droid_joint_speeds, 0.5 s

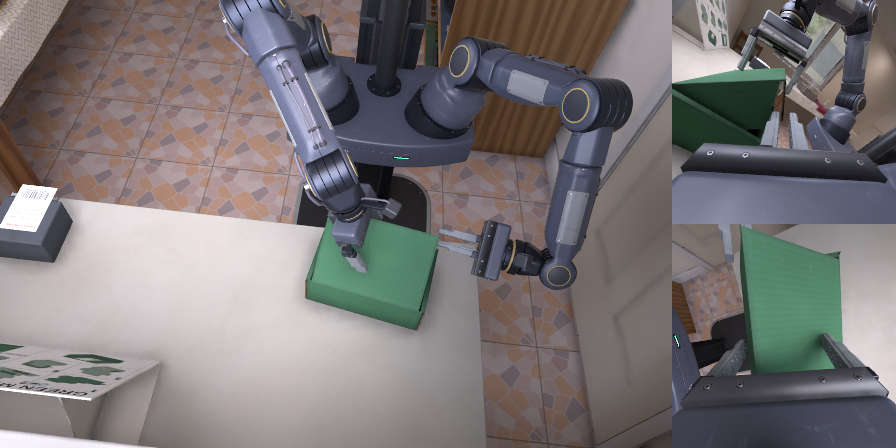R joints -9 43 13 85 -7 57 -55, 497 -7 897, -8 36 -93, 97 -17 -15, 107. L joints 19 56 -6 84 55 97 -114, 466 139 890, -17 -98 0, -83 15 53, 13. Torso joints 449. Base. Camera 1084 -56 1790, -57 -2 -82, -11 99 5

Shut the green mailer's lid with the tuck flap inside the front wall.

[0.00, 0.00, 0.00, 0.00, 0.00, 0.00, 0.00, 0.03, 0.06, 0.01, -0.01, -0.08, -0.03, 0.08, 0.03, 0.88, 0.000, 0.000, 0.000, 0.000]
